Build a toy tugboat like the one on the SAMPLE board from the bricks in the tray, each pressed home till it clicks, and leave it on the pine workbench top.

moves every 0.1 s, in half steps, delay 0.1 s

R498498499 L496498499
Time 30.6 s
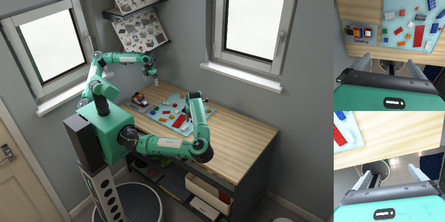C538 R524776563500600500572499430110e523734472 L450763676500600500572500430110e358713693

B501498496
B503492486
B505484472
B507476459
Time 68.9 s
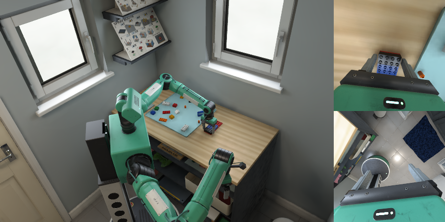C538 R545776446500600499520499402110e493734371 L551836614501600500426500567072e476752663

L499460502500494500496e501480498
L497454509500482500500e496476501
L494458519500470500500
L492470529500462500500
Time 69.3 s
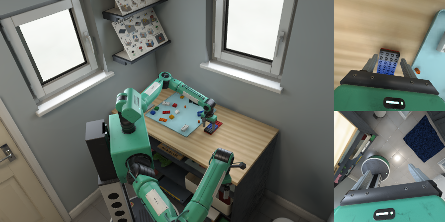C538 R545776446500600499520499402110e493734371 L551829616500600500420500560068e474748664

L494478538500460500500
L494488544500460500500
L494490544500462500500
L492494544500462500500e482498511
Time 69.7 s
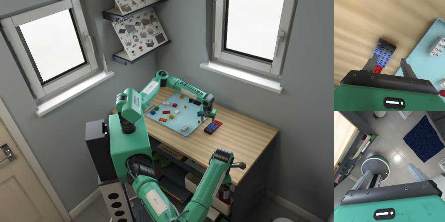C538 R545776447500600499520499402110e493734371 L550825625500600500405500532068e469748667

L491496546500460500500e482494509
L493498546500460500500
L493500546500462500500
L494498544500462500500
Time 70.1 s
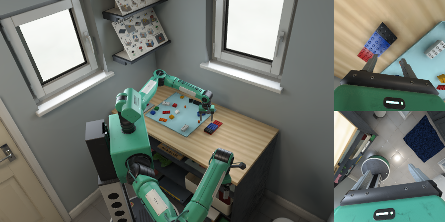C538 R545776447500600499520499402110e493734371 L549825634500600500400500504068e464747669

L491500546500460500500
L491498546500460500500
L491498546500460500500
L492498544500460500500
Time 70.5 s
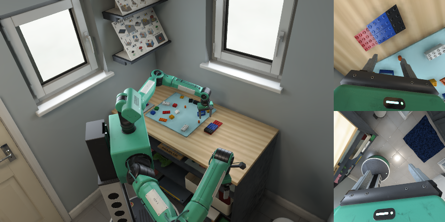C538 R545776447500600499520499402110e493734371 L547825644500600500403500475068e460749671

L492500544500460500500e492498504
L491498546502460501500
L494498544502460501500
L492500544500460500500
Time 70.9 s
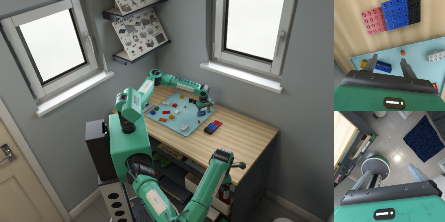C538 R545776447500600499520499402110e493734371 L546825652500600500412500452068e457748673

L492498544500460500500
L491498546501460498500
L493498546501460498500
L494498544500460500500
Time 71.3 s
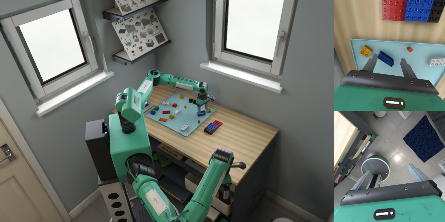C538 R545776447500600499520499402110e493734371 L545825661500600500430500429068e454750674

L494498544500460500500e500496500
L492498544500460500500
L492498544500460500500
L492498544502460501500
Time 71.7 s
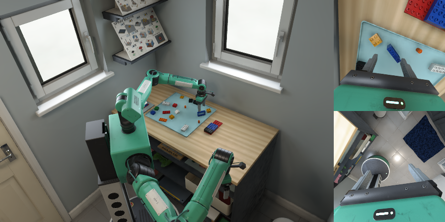C538 R545776447500600499520499402110e493734371 L544825672500600499457500410068e452749674

L492498544502460501500
L492498544500460500500
L492500544500460500500
L494500544500460500500
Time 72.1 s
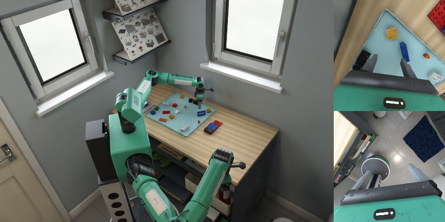C538 R545776447500600499520499402110e493734371 L542825681500600500485500401068e451750675

L494500544500462500500e505496497
L491498546501460498500
L492498544503460499500
L492500544502460501500
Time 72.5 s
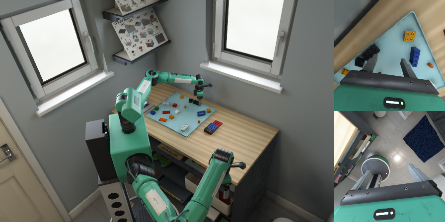C538 R545776447500600499520499402110e493734371 L541825691500600500513500401068e450750675

L494500544500462500500
L494502542500462500500
L493502540500460500500
L493504534500460500500
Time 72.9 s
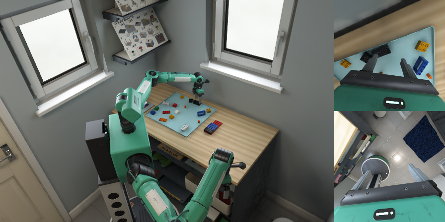C538 R545776447500600499520499402110e493734371 L540826699500600500537500407068e452751675

L493506527500462500500
L496508520502462501500e510502495
L497508514502462501500e513496494
L497506508501462498500
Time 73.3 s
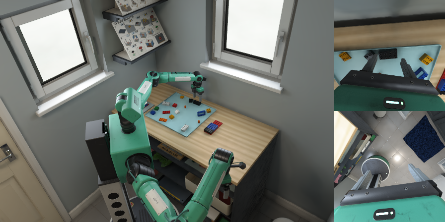C538 R545776447500600499520499402110e493734371 L539828704500600500562500421068e453752674

L497504503501464498500
L496502501500476500500
L498500499
hold
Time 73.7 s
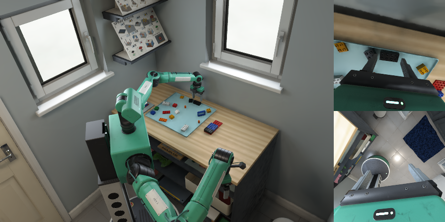C538 R545776447500600499520499402110e493734371 L539829705500600500577500436068e453752674

hold
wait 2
L497498497
hold
L499496497
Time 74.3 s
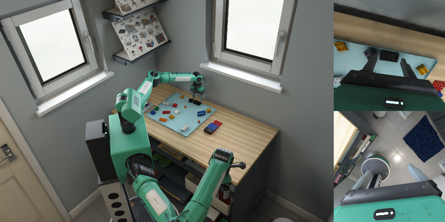C538 R545776447500600499520499402110e493734371 L539829705500600500577500436068e453752674

L499496497
hold
hold
L498518499
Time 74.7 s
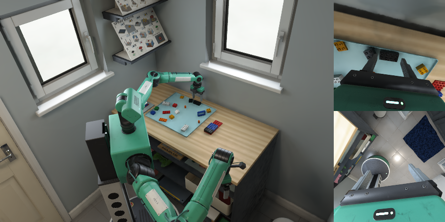C538 R545776447500600499520499402110e493734371 L539829705500600500577500436068e453752674

L500538500
L500538500
L500524500
hold
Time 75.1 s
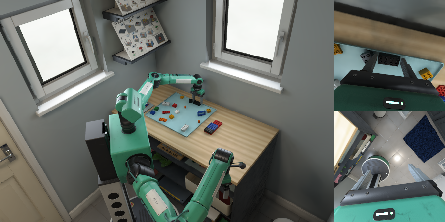C538 R545776447500600499520499402110e493734371 L539837705500600500577500436068e455755674

hold
hold
L499498497502500501481
hold
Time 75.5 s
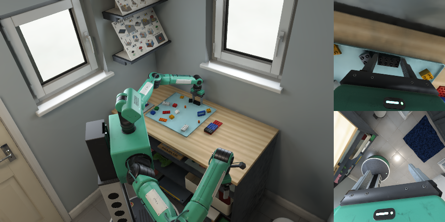C538 R545776447500600499520499402110e493734371 L539837705500600500577500436063e455755674

hold
hold
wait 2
L498474499
L499448496
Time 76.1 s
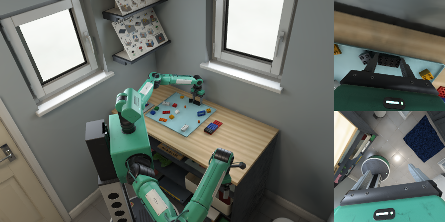C538 R545776447500600499520499402110e493734371 L539835705500600500577501436062e455754674

L508428475e498470499
L517426449e499468497
L529446421e508476494
L537474403e520484490
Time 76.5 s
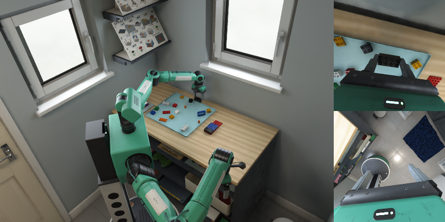C538 R545776447500600499520499402110e493734371 L544822693500600501577501436062e454749674

L541492396e532486486
L542496394498502499500
L540500393
L538502393500502500500
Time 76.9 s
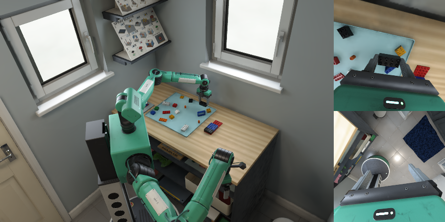C538 R545776447500600499520499402110e493734371 L552821674500600500576500435062e460747671

L539502395500502500500e551492475
L539502395e556490470
L542502394500502500500e558492467
L539504395e558498465
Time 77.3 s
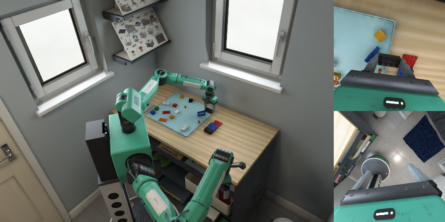C538 R545776447500600499520499402110e493734371 L562822649499600501575501434062e471745666

L538510401498502499500e559502463
L532520410e554506463
L522528440
L510530470
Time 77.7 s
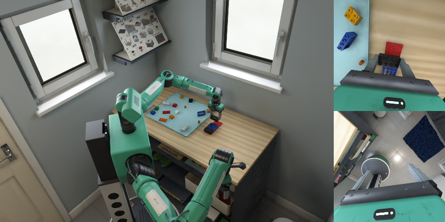C538 R545776446500600499520499402110e493734371 L568826634499600500575500433062e481746659

L501520492501502498500
hold
L497498501500500500500
hold
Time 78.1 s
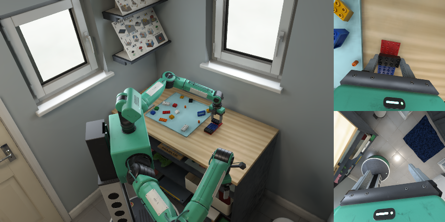C538 R545776447500600499520499402110e493734371 L568829633500600500574500433062e482747659

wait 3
L497498501
L497500503
hold
hold
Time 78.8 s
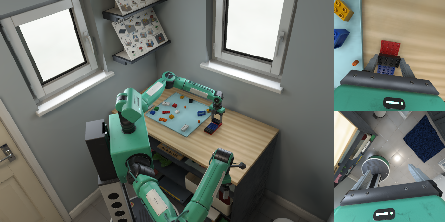C538 R545776447500600499520499402110e493734371 L568829634500600500574500433062e482747659

hold
L499504502
L501510504
L499514502
L497514501
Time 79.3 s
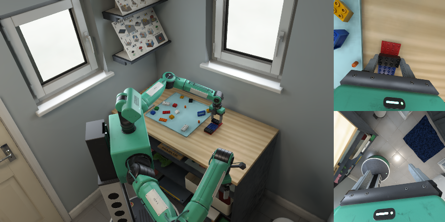C538 R545776447500600499520499402110e493734371 L569831634500600500574500433062e482748658

L498512499
L496512499
L496510499
L498508499
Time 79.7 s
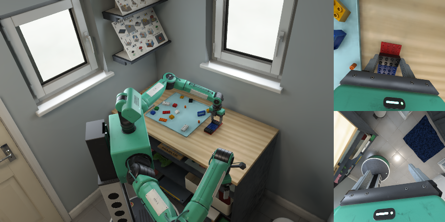C538 R545776447500600499520499402110e493734371 L568834634500600500574500433062e483749658

L497506501
L497510501
L497516501
L497522501
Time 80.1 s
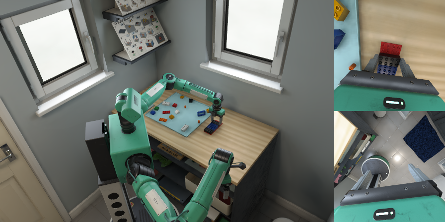C538 R545776446500600500520500402110e493734371 L568834634500600500574500433062e483750658

L497528501
L496530499
L496524499
hold
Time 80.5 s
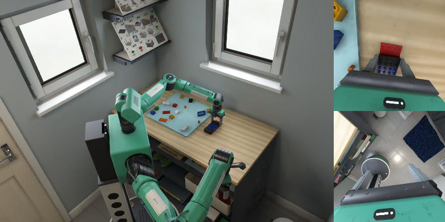C538 R545776446500600500520500402110e493734371 L569835634500600500574500433062e483751658

hold
L496510499
L496500499
L496498499
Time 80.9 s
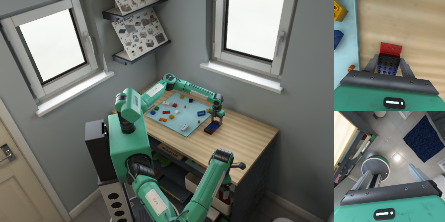C538 R545776447500600499520499402110e493734371 L569835634500600501574500433062e483751658

hold
hold
hold
L497496501
